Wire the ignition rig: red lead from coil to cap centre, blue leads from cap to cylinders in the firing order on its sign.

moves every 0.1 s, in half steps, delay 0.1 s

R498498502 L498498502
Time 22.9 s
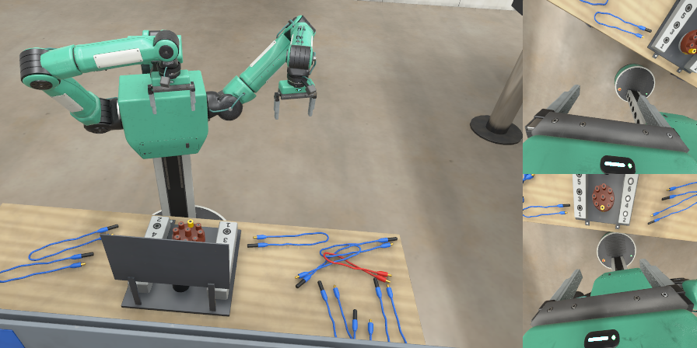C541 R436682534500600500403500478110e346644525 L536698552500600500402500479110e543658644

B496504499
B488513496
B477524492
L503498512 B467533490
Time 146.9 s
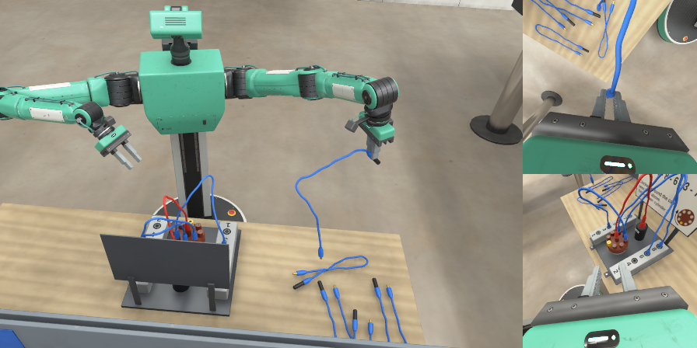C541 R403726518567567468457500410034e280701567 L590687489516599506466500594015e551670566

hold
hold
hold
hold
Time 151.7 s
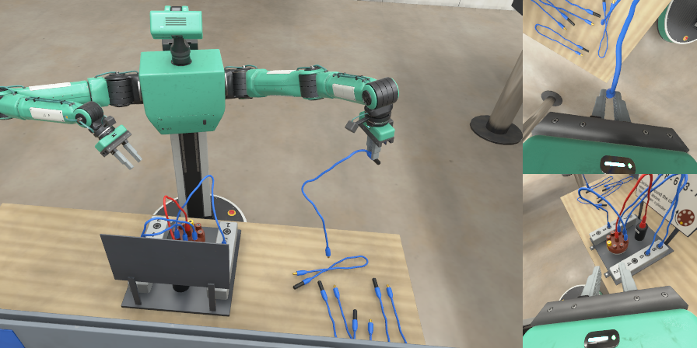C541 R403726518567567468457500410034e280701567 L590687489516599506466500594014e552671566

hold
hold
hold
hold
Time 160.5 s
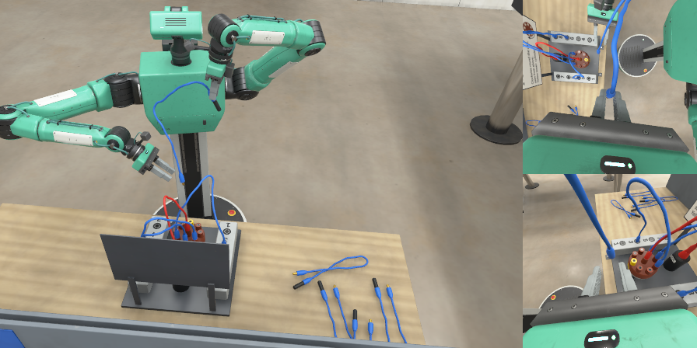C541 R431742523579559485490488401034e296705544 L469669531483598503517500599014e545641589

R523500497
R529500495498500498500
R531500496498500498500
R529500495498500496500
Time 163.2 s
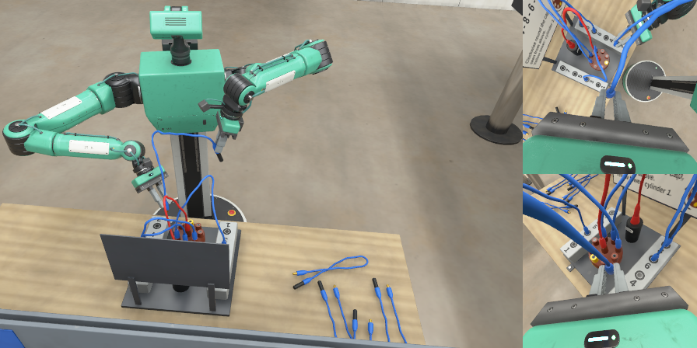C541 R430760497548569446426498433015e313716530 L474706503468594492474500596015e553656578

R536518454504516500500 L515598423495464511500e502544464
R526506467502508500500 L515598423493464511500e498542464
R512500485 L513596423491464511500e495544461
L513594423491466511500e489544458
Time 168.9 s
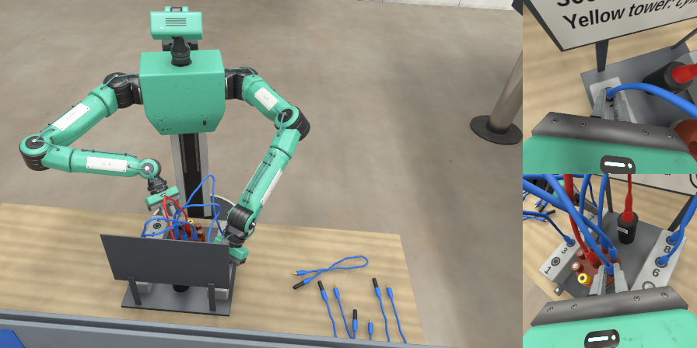C541 R436770488542570442419500441015e321721525 L476785445468581451417501556015e534698545

R498498504500500500510 L500492502500500498510
R498498504500500500507 L500492502500500498507
hold
hold
R497492506 L507494507500498500500
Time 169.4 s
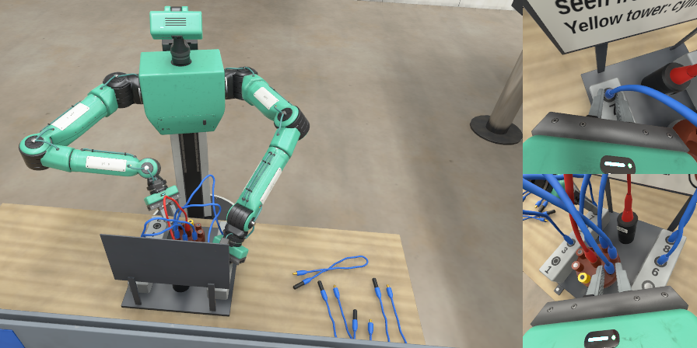C541 R436770488542570442419501441022e321721526 L476784445469582451417501556022e534698545

R490482517 L516482516502494498500e513492508
R475470539500494500512 L533472526509480495500e519482512
R460464566498486500500 L552472533519462490500e515480512
R447448574498480500500 L567482532526450489500e509488507
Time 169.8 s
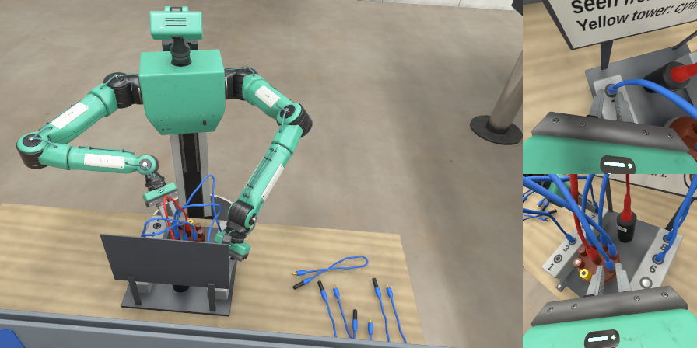C541 R434767491543570443420501440022e318720527 L480781447473583452414501550022e536694547

R445430568498472498500 L567494528529446489500e502506500
R453408553498470498500 L564506524531446494506e493514493
R463392536498472500500 L560510521533446496500e481514488
R471382527500474500500 L560510521532446500500e476510485
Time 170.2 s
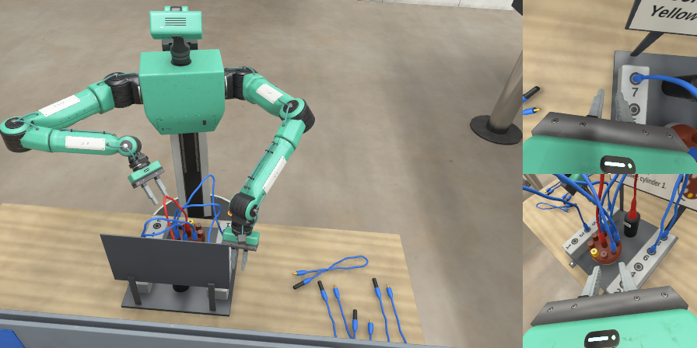C541 R422750506555568452434500425034e299708541 L495779453497594466401500510028e537693548

R471380525500474498500 L558508523532446502500e479516487
R458396531498474498500 L558506523530446504500e484526486
R439426541498474498500 L554506523529446508500e487534488
R432462544500478498500 L552508522529446512500e487538488
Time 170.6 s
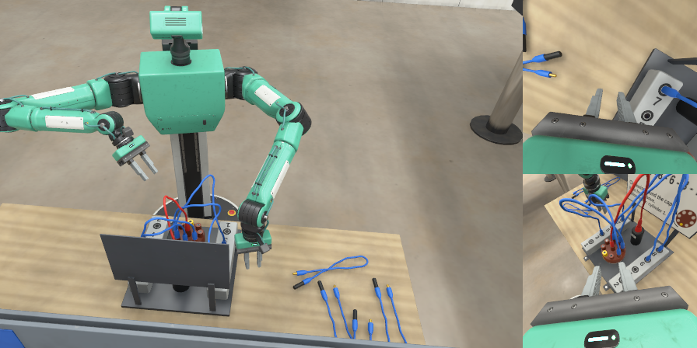C541 R414728512563568462449500414034e287701556 L507782457504599489404501471028e535697546

R443492535500486498500 L550506522526448515500e493538491
R465506522500492500500 L550506520526448517500e491542491
L552506518524446519500
L550506518522446521500
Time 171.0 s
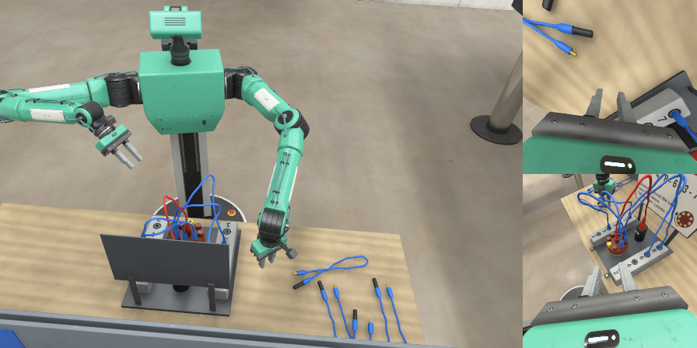C541 R403726518567567468457500410034e281703566 L516783460496600507420501440028e534702545

R502500502 L550506518519446524500
L548504518517446526500
L548504516515448526500
L549508514513448528500
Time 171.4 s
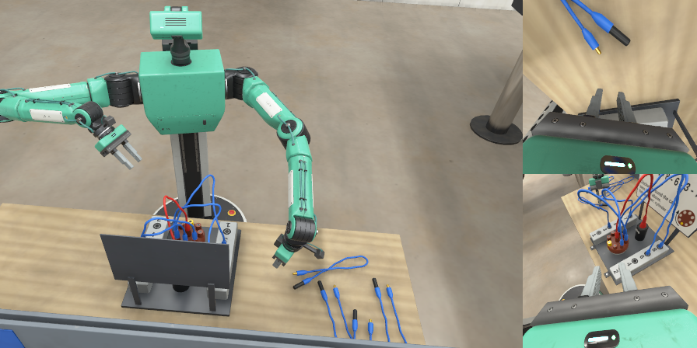C541 R403726519567567468457500410034e280704567 L528784463471594516454500411028e538713546

R502498502 L551512512509446529500
L559518513506446531500
L563522512502446531500
L557524511501452526500
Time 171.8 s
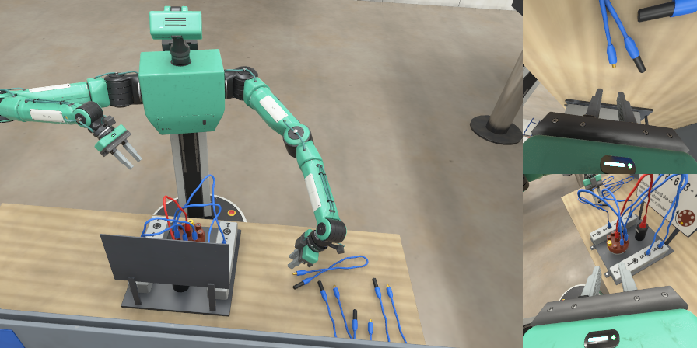C541 R403726519567567468457500410034e280704566 L538787464449586507487501401028e543720550

L547520510498462520500e529546524
L529516508498476514500e512538516
L513508506e497520506
hold
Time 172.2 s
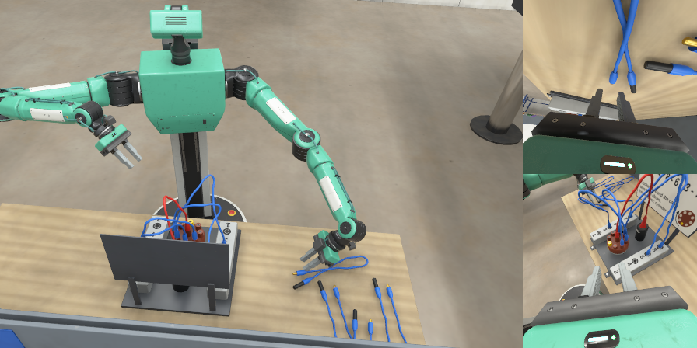C541 R404726519567567468457500410034e280703567 L548792465437577491515501401028e550728556

hold
hold
hold
hold
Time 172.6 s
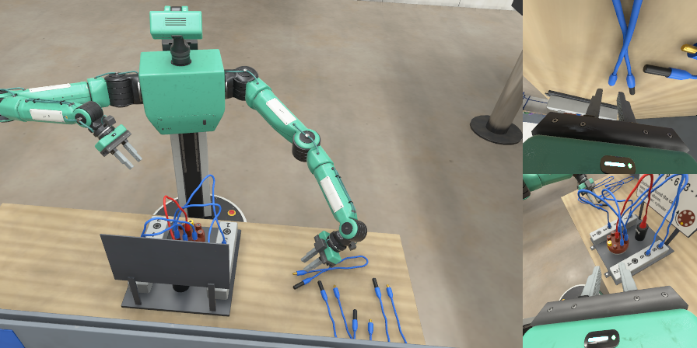C541 R404726519567567468457500410034e280704566 L548792465436577490516501401028e551729556

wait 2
L497496506
hold
L497498506
L497498506
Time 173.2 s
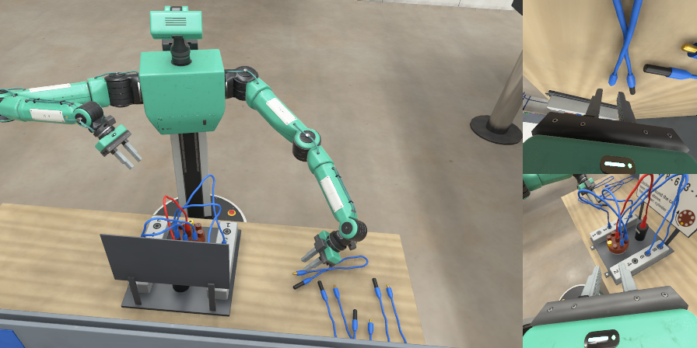C541 R404726519567567468457500410034e280704566 L548792465436577490516501401028e551729556

hold
L498498504
L496510502501498494500
L494524499501498488500
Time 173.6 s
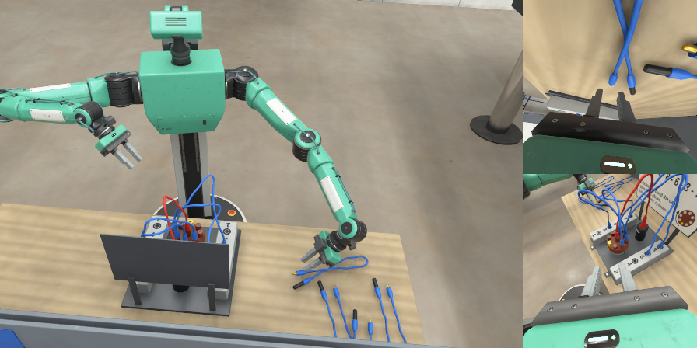C541 R404726519567567468457500410034e280704566 L548792465437577490516501401028e551729556

L492534499500500486500
L490538501499500490500
L492530503
L496520503
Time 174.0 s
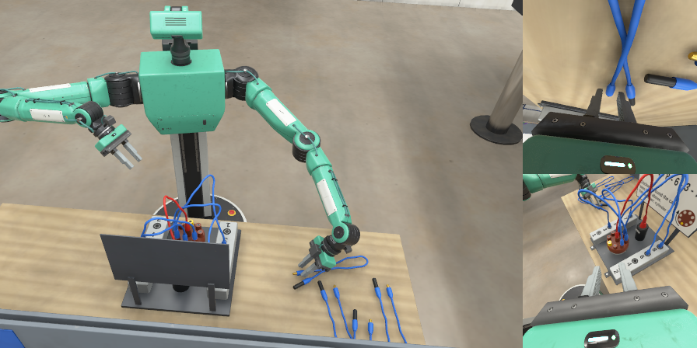C541 R404726519567567468457500410034e280704566 L546800464443582490517499401028e550731556

L496510503
hold
hold
hold
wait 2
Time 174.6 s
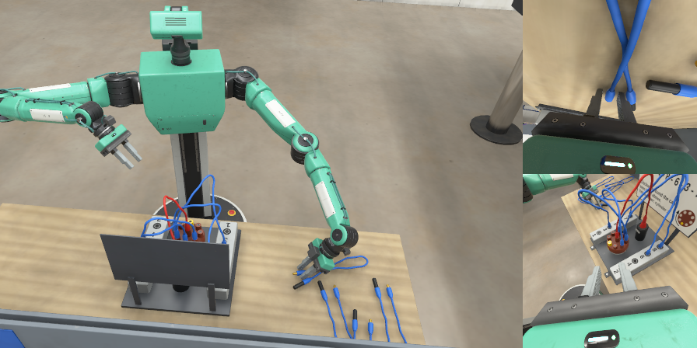C541 R404726519567567468457500410034e280704566 L546802464443582490517499401028e549732556

L499496506500500498472
hold
L500496504500500500500
hold
L498498504
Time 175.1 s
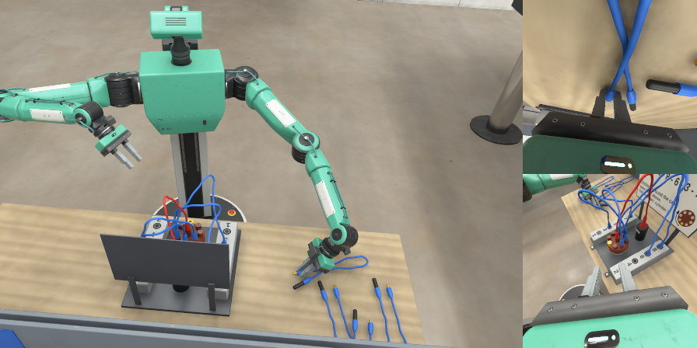C541 R404726519567567468457500410034e280704566 L546802464444582490517499401015e550732556

hold
hold
L499484506501500494500
L501472510501502488500
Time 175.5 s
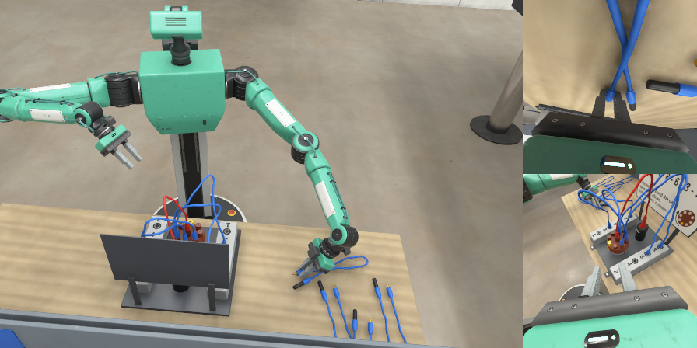C541 R404726519567567468457500410034e280704566 L546802464444582490517500401015e550732556

L503460512504502482500
L502458516504502480500
L502450520505502474500e528440515
L503444525504504470500e528432517
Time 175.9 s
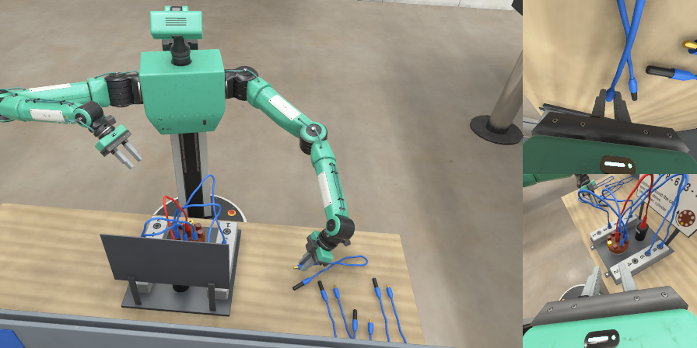C541 R404726519567567468457500410034e280704566 L546794467455589493515500401015e557724560

L504434531504508464500e524426517
L506426537503510460500e522422521
L507414541502514454500e516412520
L507404545500518448500e509406523
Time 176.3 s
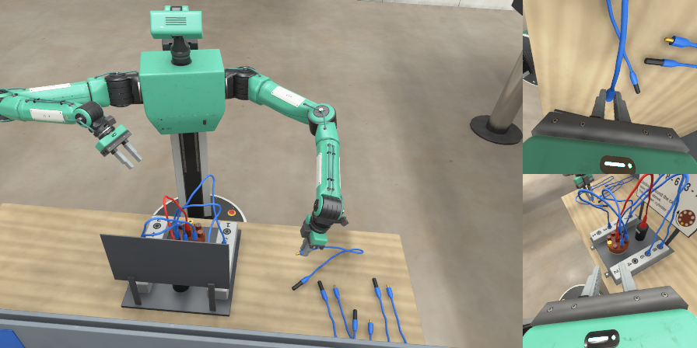C541 R404726519567567468457500410034e280704566 L548778474485599496508498400015e565703567

L506394551501522444500e503406525
L505386555499528441500e500406530
L505380559497536441500e500410534
L505380561499542443500e501418542
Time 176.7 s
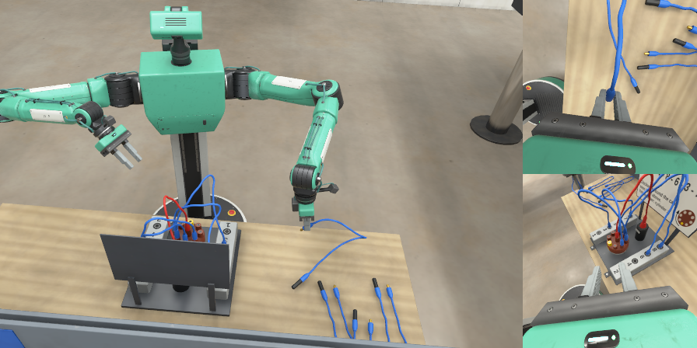C541 R404726519567567468457500410034e280704566 L549758484520598494490496401015e566687573

L503376563499550445500e508428553
L501374563498556449500e522454565
L499370562495560455500
L496368564495564461500
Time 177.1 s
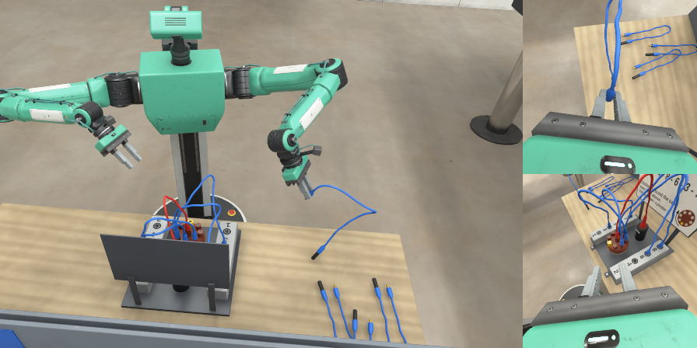C541 R403726519567567468457500410034e280704566 L549733496549584477453503412015e569673585

L492368564498568468500
L490372563499570472500e536490605
L486372563501572478500e535504607
L482372564502574484500e534518603
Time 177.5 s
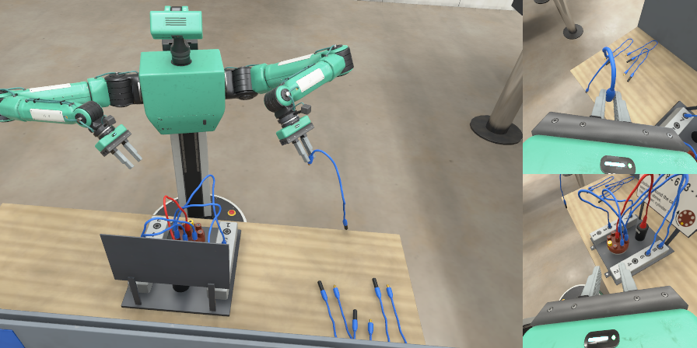C541 R404726519567567468457500410034e280704566 L546702511546570446415517450015e580669613

L478376564505576489500e529528590
L472382563507576491500e520526571
L463392560511576493500
L449396556513578495500e506510517
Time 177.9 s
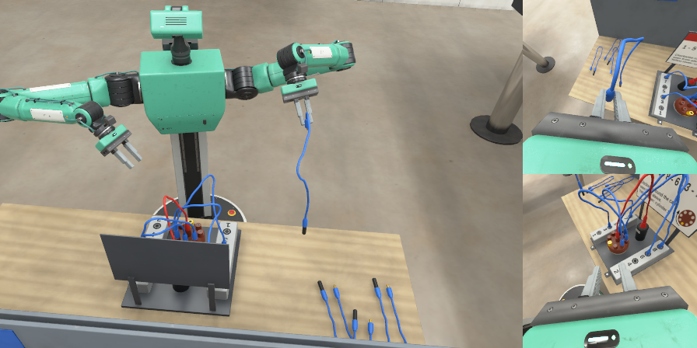C541 R404726519567567468457500410034e280704566 L542680522522570432403525495015e584674626

L437408551516576500500e497494494
L428420548518572502500
L415430540520568502500
L405438535522562505500
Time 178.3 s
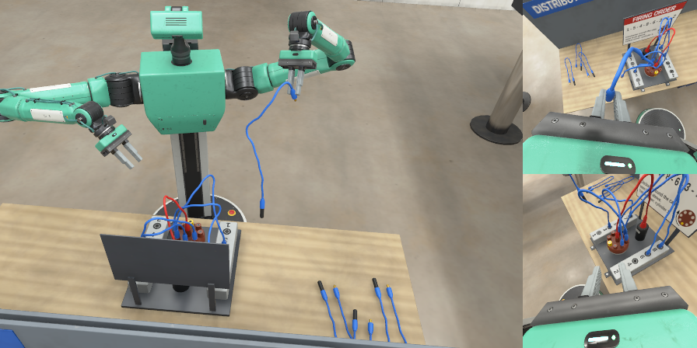C541 R404726519567567468457500410034e280704566 L529662533487578439415523547015e584673627

L394450530521554507500e466444450
L386458525519548506500e460442447
L379468518517542506500e455444440
L376476509515536506500e451450436
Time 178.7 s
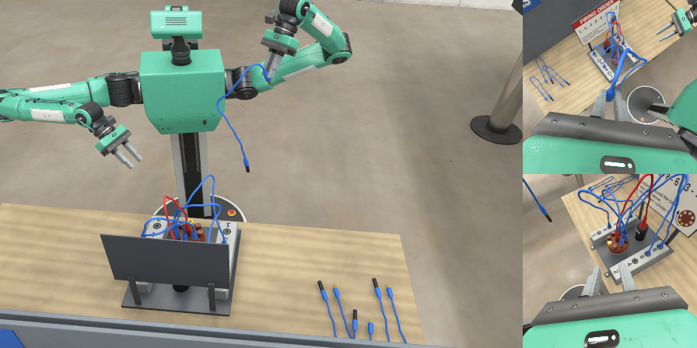C541 R404726519567567468457500410034e280704566 L507652538465585461439511578015e577661618

L379486502511528505500e451456438
L383492498510522503500e451462442
L394496497508518503500e452466446
L405498499504512502500e455470454
